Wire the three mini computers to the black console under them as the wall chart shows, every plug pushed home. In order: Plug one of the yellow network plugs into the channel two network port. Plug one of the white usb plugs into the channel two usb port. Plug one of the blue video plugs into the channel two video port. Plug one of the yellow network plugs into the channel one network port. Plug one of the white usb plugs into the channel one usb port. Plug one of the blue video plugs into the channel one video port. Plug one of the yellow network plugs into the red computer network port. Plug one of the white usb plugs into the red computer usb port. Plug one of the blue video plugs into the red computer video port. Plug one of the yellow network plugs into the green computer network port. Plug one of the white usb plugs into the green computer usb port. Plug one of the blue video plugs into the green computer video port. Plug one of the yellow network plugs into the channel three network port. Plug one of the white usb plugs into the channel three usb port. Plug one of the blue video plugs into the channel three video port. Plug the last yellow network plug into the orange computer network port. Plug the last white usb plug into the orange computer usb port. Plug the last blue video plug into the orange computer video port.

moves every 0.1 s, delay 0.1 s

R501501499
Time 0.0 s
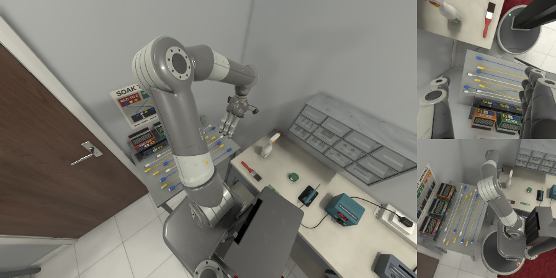C552 R541645394500600500436500423152t500408676i530590678m500590678r470590678e482536325 E450552

B499500497
B496500488
B492500475
B488500463
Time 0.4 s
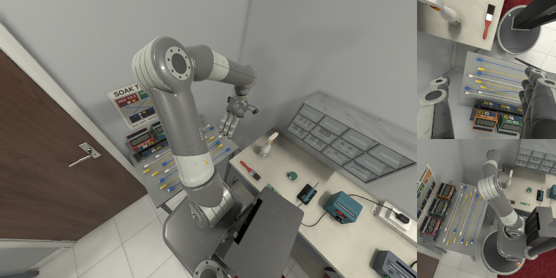C552 R541645394500600500436500423152t500408676i530590678m500590678r470590678e483536325 E450552

B484501453
B481501443
R502501499 B478501434
B476502429
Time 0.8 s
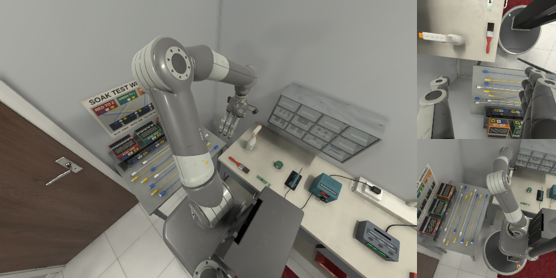C552 R541645394500600500436500423152t500408676i530590678m500590678r470590678e480536325 E450552

R503500498 B475502427
B475502426
B476502427
B477502429
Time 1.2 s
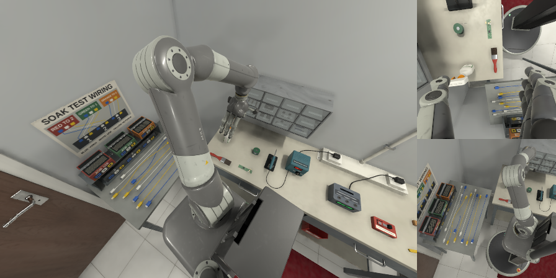C552 R542645394500600500436500423152t500408676i530590678m500590678r470590678e480536325 E450552

B478501433
B479501439
B482501446
B486501455
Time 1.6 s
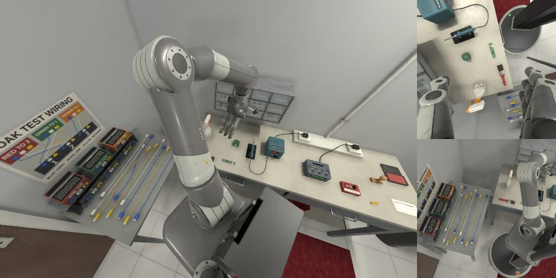C552 R542645394500600500436500423152t500408676i530590678m500590678r470590678e481536325 E450552

B489500466
R499501500 B492500478
B494500487
R495505507
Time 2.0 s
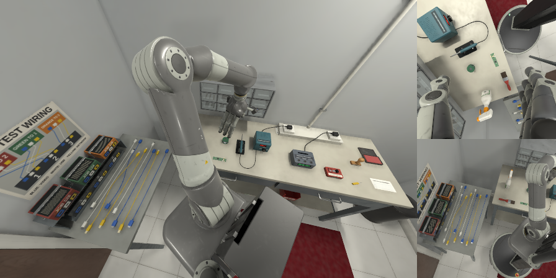C551 R539644397500600501436500424152t500408676i530590678m500590678r470590678e478537331 E450552

hold
hold
hold
hold
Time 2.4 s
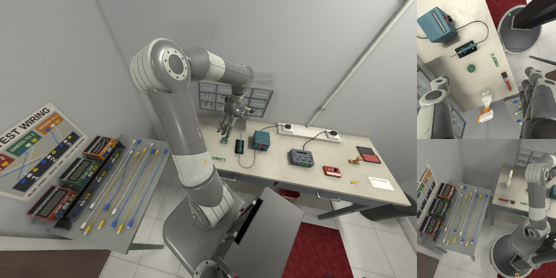C551 R538645397500600500436500423152t500408676i530590678m500590678r470590678e477538331 E450552

hold
hold
hold
hold
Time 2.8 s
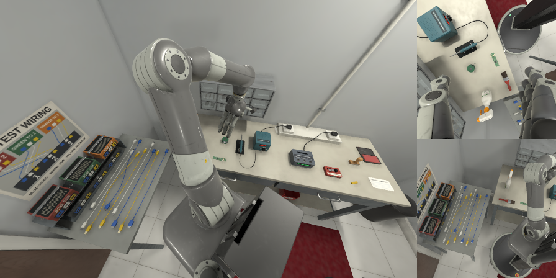C551 R540645398500600500436500423152t500408676i530590678m500590678r470590678e480538332 E450552

hold
Ri500504498r500504498
Ri500515493r500515493
Ri500524487r500524487
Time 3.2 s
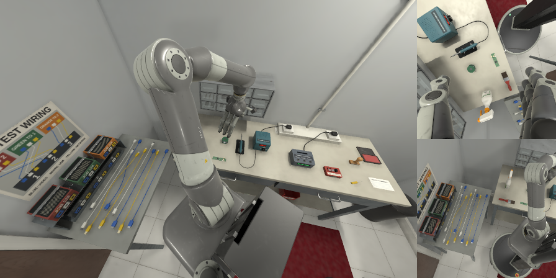C551 R539645398500600500436500423152t500408676i530595676m500590678r470595676e479539332 E450552

Ri500527483r500527483
Ri500521485r500521485
hold
hold
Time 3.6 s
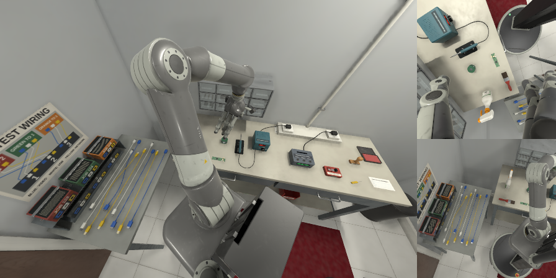C551 R537645397500600500436500423152t500407676i530622659m500590678r470622659e476538330 E450552

hold
R500500500500498500500t500503500m500498500
R498499498499496500500t500511500m500489500
R492496495499492499500t500512500m500488500
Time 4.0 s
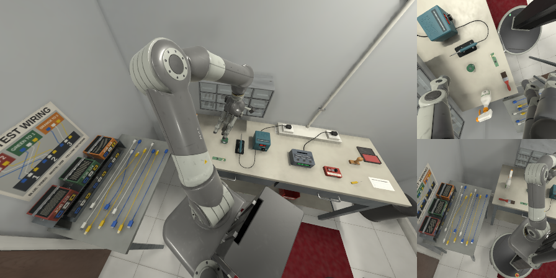C551 R537645397501600500438500422152t500409676i530625657m500588678r470625657e478538330 E450552

R485493493498488499500t500510499m500490499
R478491491498485498500t500508499m500490499
R474490490498483497500t500507500m500489500
R472489488498483497500t500507500m500488500
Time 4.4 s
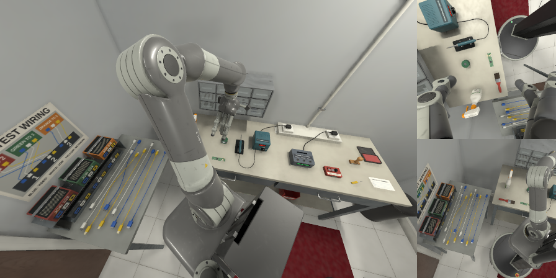C551 R528641393503600498454500411127t500423676i530625657m500573678r470625657e475534321 E450552

R473488488498483497500t500507500m500488500
R474489489497482497500t500507500m500488500e508489469
R476490490497482497500t500508500m500488500e512489471
R481491492498485498500t500508499m500488500e518489472
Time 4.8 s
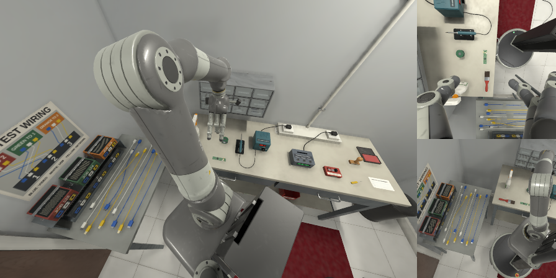C551 R517635389510599497481499402104t500430676i530625657m500558678r470625657e479529308 E450552

R486492493499487498500t500509499m500488496e516492475
R489493494499487498500t500509500m500488491e501497478
R488494496498486498500t500510500m500487484e485501478
R487493497498487498500t500510500m500488486e472505477
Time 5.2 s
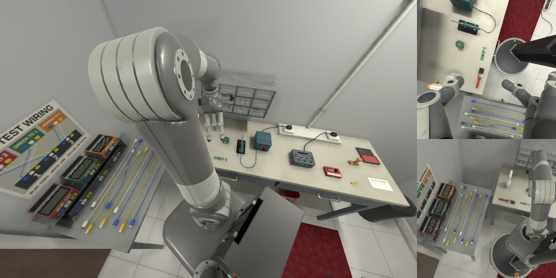C551 R512629385515599499506498400074t500441676i530625657m500539669r470625657e490525298 E450552

R484492495499485498500t500510500m500489492e462508472
R480491493500483498500t500512493m500490497e463509466
R477490492500483497500t500512488m500494499e468509462
R476489491500483497500t500512484m500495499
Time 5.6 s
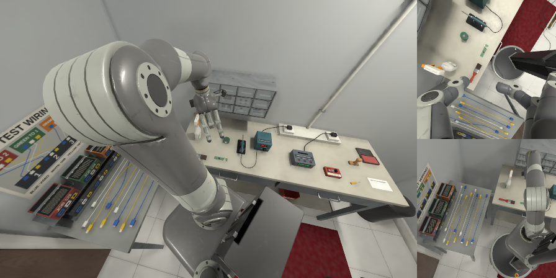C551 R503624382519598504530498405047t500456670i530625657m500527660r470625657e483527289 E450552

R475489491500482497500t500512488m500497500
R474489490500482497500t500509493
R475489490500482497500t500507497e482511461
R475489490501482497500t500505500e486511462
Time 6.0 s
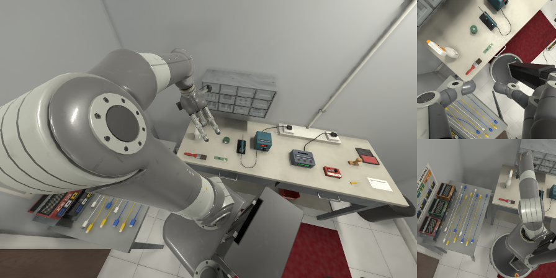C551 R492620378522597510552497415033t500468658i530625657m500524660r470625657e479528280 E450552

R475488490501482497500t500505501e488511462
R475488490501482497500t500504500m500498499e491511464
R475489490502483498500t500501500m500499500e494511466
R475488490502483498500t500501499i500499500m500497499r500499500
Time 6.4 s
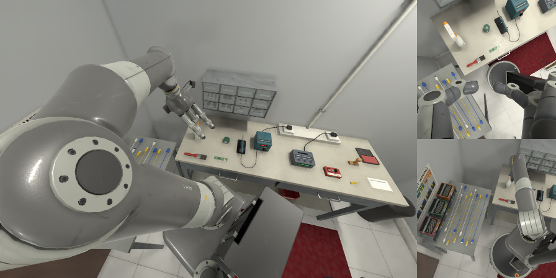C551 R480614373523595519574495433027t500473658i530625657m500523660r470625657e478531267 E450552

R475488490502482498500t500501500i500500499m500501500r500500499
R475488490502482499500i500501499r500501499
R475488490502482499500e496512473
R476488490503482499500e487517472
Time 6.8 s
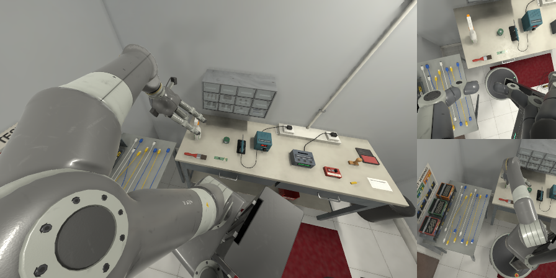C551 R468608369520594529590495456027t500473658i530625656m500523660r470625656e480533256 E450552

R475488490503482499500i500499501r500499501e481521471
R475488490503482499500e481522473
R475488490503482499500e488519476
R476488490503482499500e490518478
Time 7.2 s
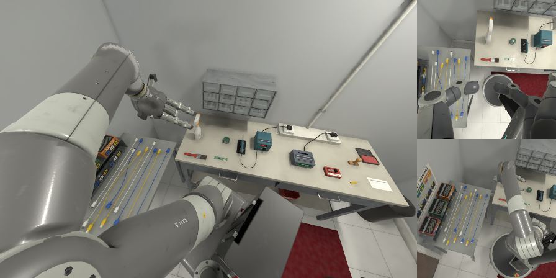C551 R454602363512591539599493486027t500474658i530625657m500524660r470625657e477540243 E450552

R476487490503482500500e487520479
R475488490503482501500e485521480
R475488490503482500500e485520482
R476487490503482500500e485520483
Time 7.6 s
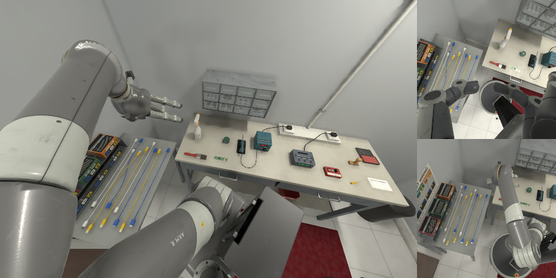C551 R442597359502590544599493511027t500474658i530625657m500524660r470625657e475545237 E450552

R476487490503482501500e485520485
R476488490503482502500e489516487
R476488490503482502500e492513490
R476487490503482502500e493511492
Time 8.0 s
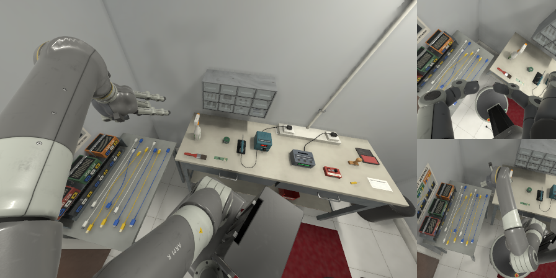C551 R430592355488587547592492537027t500474658i530625657m500524660r470625657e474550232 E450552

R476487490503482502500e492511493
R475487490504482502500e488512494
R475487490503482503500e486512496
R475487490503482503500e488508499
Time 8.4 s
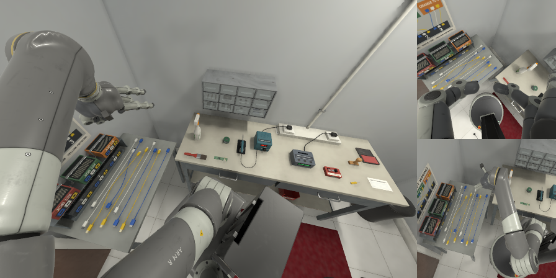C551 R415585349471584546576491564027t500474658i530625657m500524660r470625657e474552229 E450552

R476486490503482503500e489506500
R476487490502481503500e493501503
R476487490502481503500e493500505
R476486490502482504500e490501506
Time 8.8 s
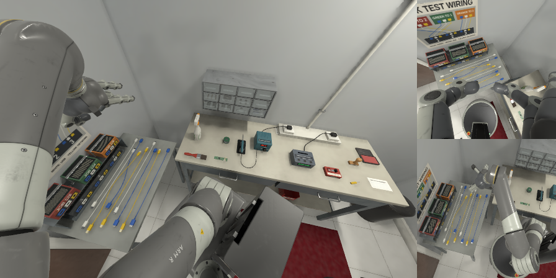C551 R403580344456581539555490583027t500474658i530625657m500524660r470625657e475549231 E450552

R476487489502482504500
R476487489502482504500e495494511
R479487491502484504500e487499510
R482489493501486503500e485500511
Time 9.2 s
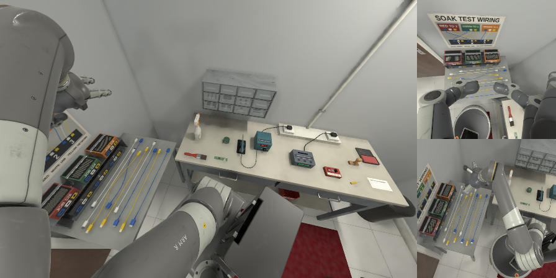C551 R392575340445578529534490593027t500474658i530625657m500524660r470625657e478545235 E450552

R486492494501489503500
R494495497500493502500
R500497498
R502498499
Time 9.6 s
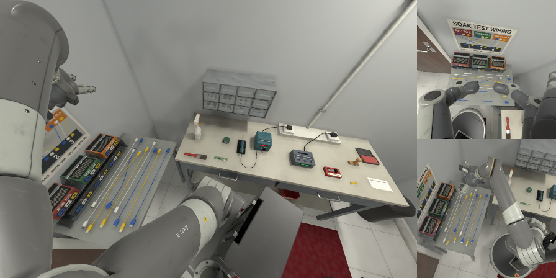C551 R385572337439577521520490597027t500474658i530625657m500524660r470625657e479542239 E450552

R502499499501500501500
hold
hold
R504500501
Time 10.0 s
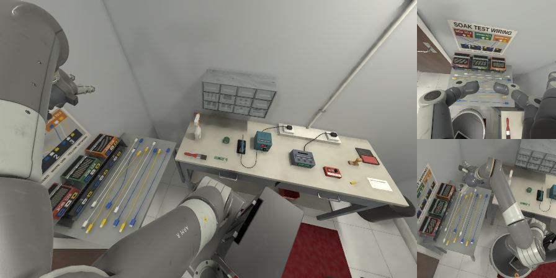C551 R385572337439576521520489597027t500474658i530625657m500524660r470625657e479542239 E450552

R503503501e485511500
R503506500e485515500
R503508500e484519499
R503511500e484521499
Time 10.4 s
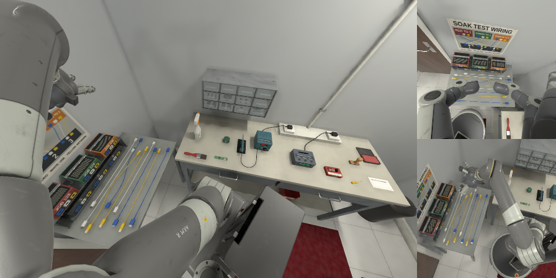C551 R385572337439576521520489597027t500474658i530625657m500524660r470625657e479541239 E450552

R503515500e485524499
R503518500e485527499
R504521500e485528499
R504523500e485528498
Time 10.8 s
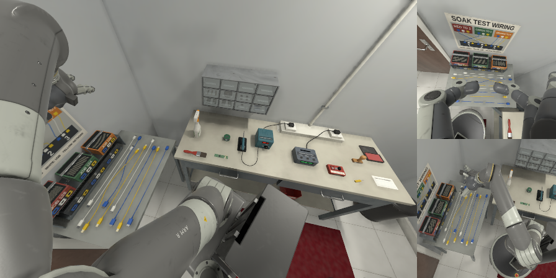C551 R385572337439576521520489597027t500474658i530625657m500524660r470625657e479541239 E450552

R503523500e484528498
R502520500e484527499
R503517500e485526500
R504517500e486527500
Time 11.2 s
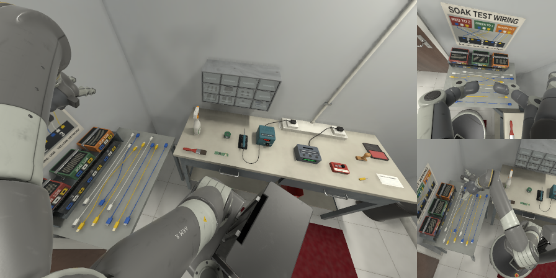C551 R385574337439576521520489597027t500474658i530625657m500524660r470625657e478541239 E450552

R503520500e485528499
R503519500e485527499
R503518500e485526499
R503517500e486526499
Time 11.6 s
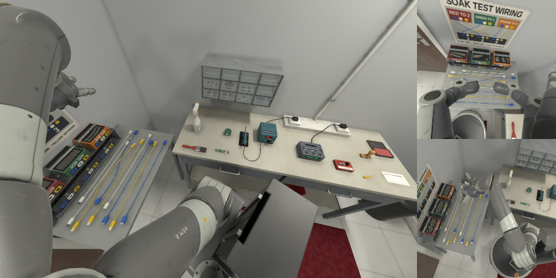C551 R385574337439576521520489597027t500474658i530625657m500524660r470625657e478542239 E450552

R503518500e486526500
R503518500e486527500
R503519500e486528499
R503519500e486528500
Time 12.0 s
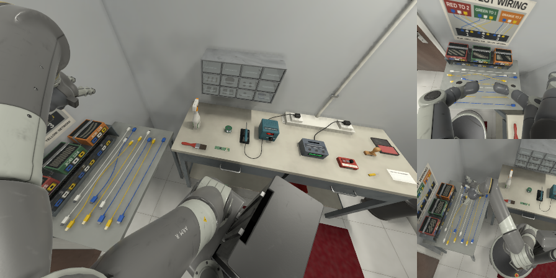C551 R385573337439576521520489597027t500474658i530625657m500524660r470625657e478541239 E450552

R503520500e486528499
R503519500e486527499
R503519500e486527499
R503520500e486527499
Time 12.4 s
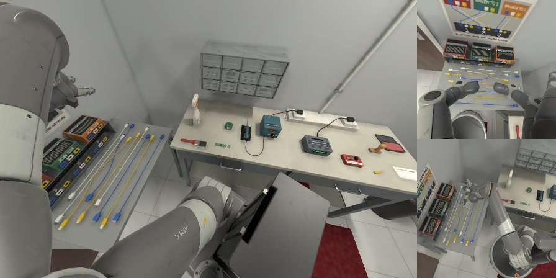C551 R384573337439576521520489597027t500474658i530625657m500524660r470625657e477541239 E450552

R503520500e486527499
R502519500e486527500
R503518500e486527500
R503518500e487527500
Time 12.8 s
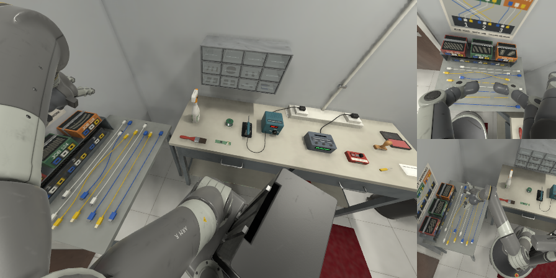C551 R384574337439576521520489597027t500474658i530625657m500524660r470625657e477541238 E450552

R503519500e487527500
R502521500e486528499
R502520500e486527499
R503520500e487526499
